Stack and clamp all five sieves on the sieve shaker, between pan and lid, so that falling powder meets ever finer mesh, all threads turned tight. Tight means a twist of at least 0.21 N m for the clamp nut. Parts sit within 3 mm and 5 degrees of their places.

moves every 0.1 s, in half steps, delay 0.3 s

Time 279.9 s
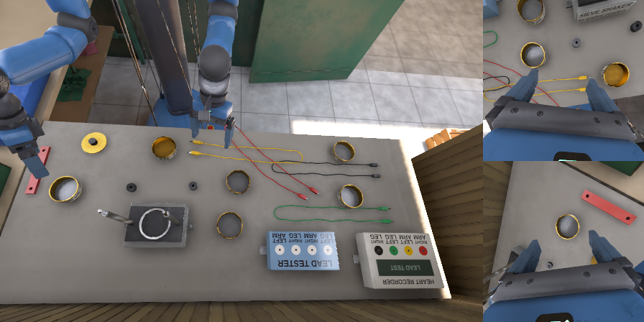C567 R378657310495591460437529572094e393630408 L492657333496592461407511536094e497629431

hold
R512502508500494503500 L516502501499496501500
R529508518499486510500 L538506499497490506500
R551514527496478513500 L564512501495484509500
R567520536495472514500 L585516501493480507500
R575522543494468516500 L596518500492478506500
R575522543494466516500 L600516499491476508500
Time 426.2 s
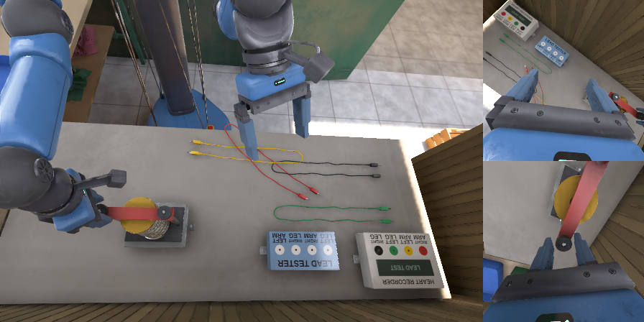C567 R437632275500600500561500421041e415584351 L525591298527581447411499454094e504595391

R500500500500390500500
R500500500500392500500
R499500501500392500500
R499500501500390500500
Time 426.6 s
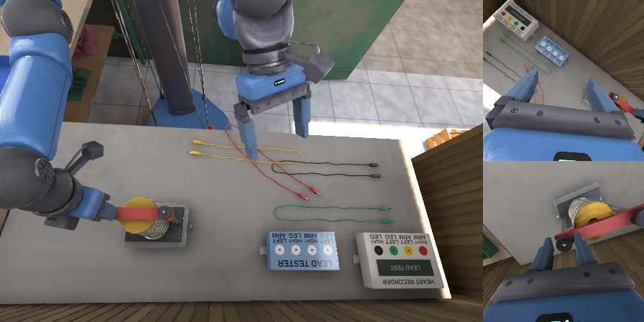C567 R437632275500600500600500492041e415584351 L525591298527581447411499454094e504595391

R500498500500390500500
R500498500500390500500
R500498500500390500500
R500500500500392500500
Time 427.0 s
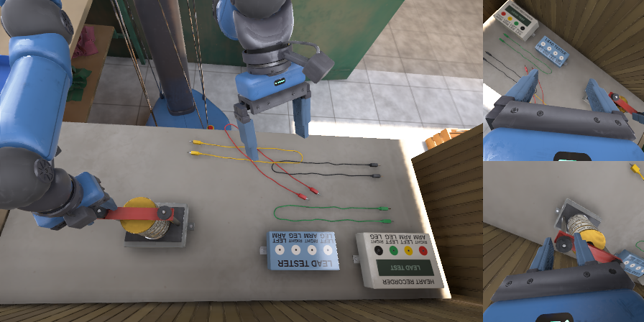C567 R437632275500600500573500568041e415584351 L525591298527581447411499454094e504595391

R500500500500392500500
R499500501499390501500
R499498501499390501500
R501500501500390500460
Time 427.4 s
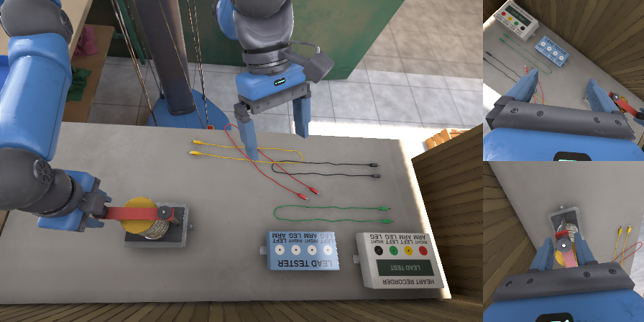C567 R437632274500600500498500600041e415583351 L525591298527581447411499454094e504595391

R500498500500390500500
R500498500500398500500
R500500500500438500500
R500500500500478500500
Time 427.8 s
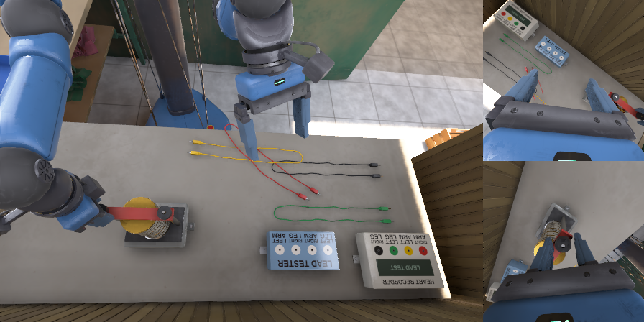C567 R437632275500600500424500565041e415584351 L525591298527581447411499454094e504595391

hold
hold
hold
hold
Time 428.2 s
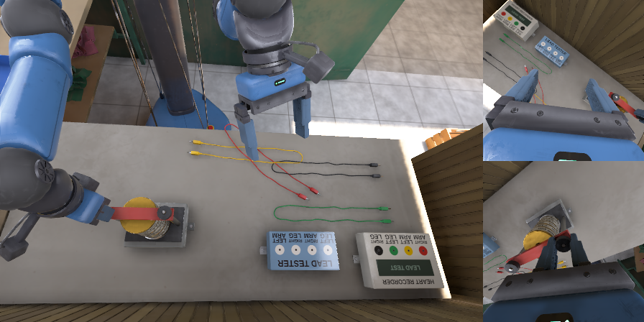C567 R437632274500600500405500532028e415583351 L525591298527581447411499454094e504595391

R499500501500548500500
R499500501500594500500
R499500501500608500500
R499500501500608500500
R499500501500610500500
R499500501500610500500
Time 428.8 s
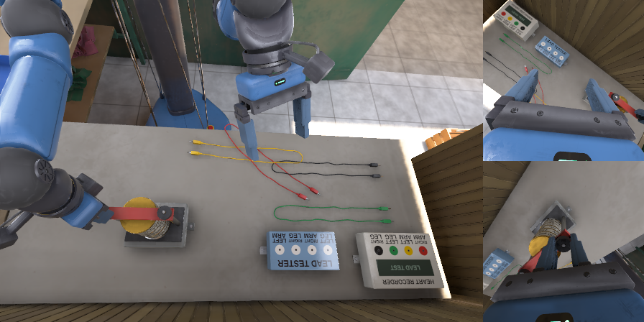C567 R437632274500600500422500563028e415583351 L525591298527581447411499454094e504595391

R499500501500610500500
R499500501500610500500
R500500500500610500500
R500498500500610500500
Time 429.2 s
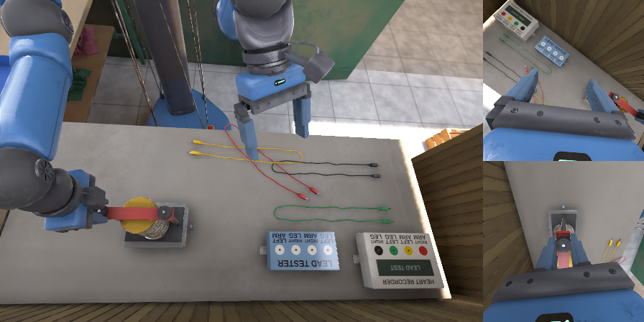C567 R437632275500600500494500600028e415584351 L525591298527581447411499454094e504595391

R499498499500608500500
R499498499500608500500
R499498499500610500500
R499498499499610499500
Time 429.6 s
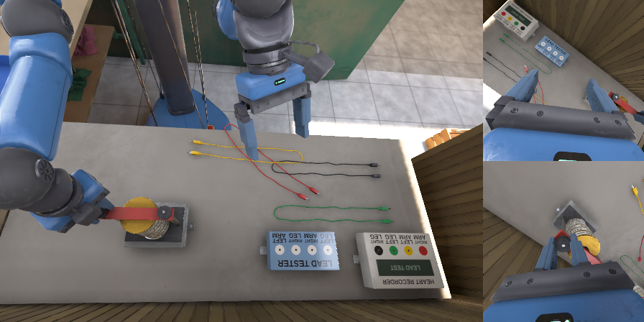C567 R437632275500600500570500571028e415583351 L525591298527581447411499454094e504595391

R499498499499610501500
R499498499499610501500
R497498500500610500500
R497498500500610500500
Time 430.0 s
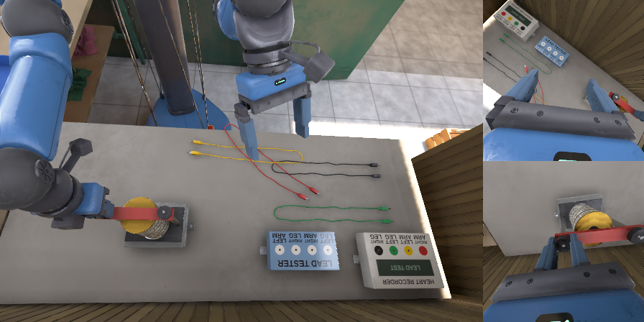C567 R437632275500600500600500496028e415584351 L525591298527581447411499454094e504595391

R497498500500610500500
R497498500500610500500
R497498500499610501500
R497498500499608501500
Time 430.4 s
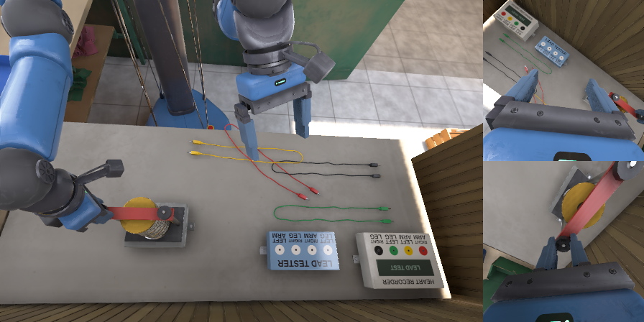C567 R438632275500600500563500423028e415583351 L525591298527581447411499454094e504595391

R497498500500610500500
R497498500500610500500
R497498500499610501500
R497498500499602501514
